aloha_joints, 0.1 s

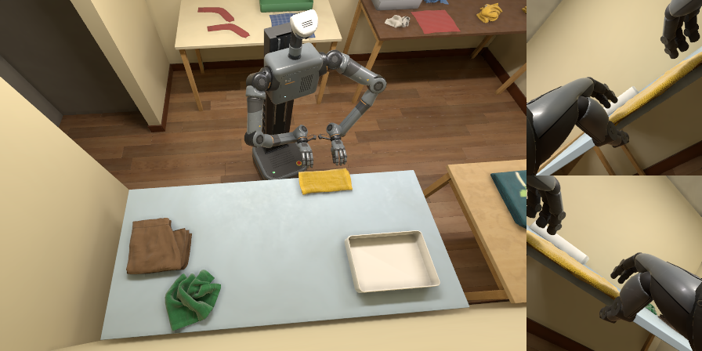R joints 41 29 -105 100 -40 -114 122, 454 -48 24, 75 -23 -62, 59 -19 78, 62, tips 17 8 124, 27 86 125, 6 86 124, -16 86 121. L joints 51 61 -112 104 -66 -71 144, 503 119 23, 74 -23 -63, -59 19 -78, 62, tips 17 -8 124, 27 -86 125, 6 -86 125, -16 -87 121. Torso joints 648. Base. Camera 1063 -585 1329, -43 17 -88, 38 93 0
[0.893, 1.062, -1.954, 1.811, -1.144, -1.238, 2.519, 0.64, 0.017, -0.008, 0.124, 0.027, -0.086, 0.125, 0.006, -0.086, 0.125, -0.016, -0.087, 0.121, 0.722, 0.511, -1.830, 1.737, -0.700, -1.984, 2.132, 0.65, 0.017, 0.008, 0.124, 0.027, 0.086, 0.125, 0.006, 0.086, 0.124, -0.016, 0.086, 0.121, 0.648, 0.000, 0.000, 0.000]

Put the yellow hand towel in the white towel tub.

[0.923, 1.068, -1.939, 1.826, -1.079, -1.175, 2.508, 0.66, 0.017, -0.007, 0.124, 0.027, -0.086, 0.125, 0.006, -0.086, 0.125, -0.016, -0.087, 0.121, 0.682, 0.550, -1.745, 1.763, -0.712, -1.902, 2.097, 0.65, 0.017, 0.008, 0.124, 0.027, 0.087, 0.125, 0.006, 0.087, 0.125, -0.016, 0.086, 0.121, 0.647, 0.000, 0.000, 0.000]
